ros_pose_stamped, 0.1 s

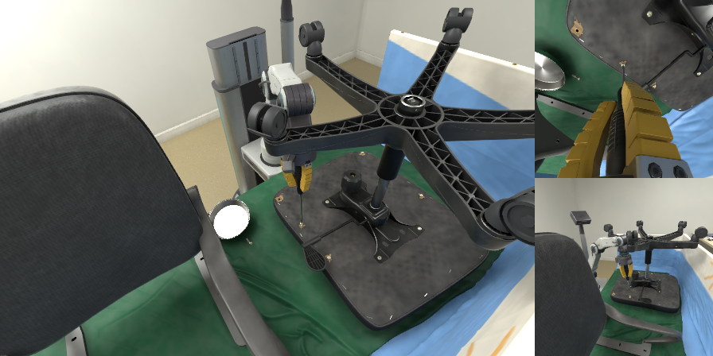R 471 -191 999, 12 -6 -99, 64 77 3, 16. Camera 837 -494 1549, -59 33 -74, 56 82 -9
pose: {position: {x: 0.4714, y: -0.1914, z: 0.9986}, orientation: {x: 0.339, y: 0.938, z: -0.006, w: 0.067}}
gripper: {position: 0.0162}

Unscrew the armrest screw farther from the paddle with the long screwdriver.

pose: {position: {x: 0.4715, y: -0.1925, z: 0.9963}, orientation: {x: 0.341, y: 0.938, z: -0.007, w: 0.066}}
gripper: {position: 0.0043}
